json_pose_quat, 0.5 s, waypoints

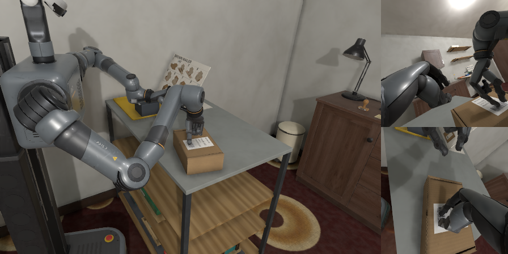R 539 -20 918, -14 -23 -96, 49 83 -27, 0, tips 15 33 124, 24 55 125, 6 44 69, -13 41 62. L 515 129 1005, 66 -50 -57, -64 3 -77, 18, tips 17 -29 124, 25 -64 125, 6 -64 124, -13 -40 67. Base. Camera 307 -894 1447, 23 86 -46, 97 -23 5
{"right": {"position": [0.539, -0.020, 0.918], "rotation": [0.035, -0.263, -0.955, 0.132], "gripper": 0.000, "thumb": [0.015, 0.033, 0.124], "index": [0.024, 0.055, 0.125], "middle": [0.006, 0.044, 0.069], "ring": [-0.013, 0.041, 0.062]}, "left": {"position": [0.515, 0.129, 1.005], "rotation": [0.127, -0.532, 0.707, -0.447], "gripper": 0.018, "thumb": [0.017, -0.029, 0.124], "index": [0.025, -0.064, 0.125], "middle": [0.006, -0.064, 0.124], "ring": [-0.013, -0.040, 0.067]}, "base": [0.000, 0.000, 0.000]}

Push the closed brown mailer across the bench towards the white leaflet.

{"right": {"position": [0.524, -0.018, 0.940], "rotation": [-0.066, -0.220, -0.968, 0.098], "gripper": 0.055, "thumb": [0.016, -0.002, 0.123], "index": [0.028, 0.095, 0.125], "middle": [0.006, 0.044, 0.075], "ring": [-0.013, 0.040, 0.067]}, "left": {"position": [0.515, 0.130, 1.005], "gripper": 0.019, "thumb": [0.017, -0.028, 0.123], "ring": [-0.013, -0.040, 0.066]}}
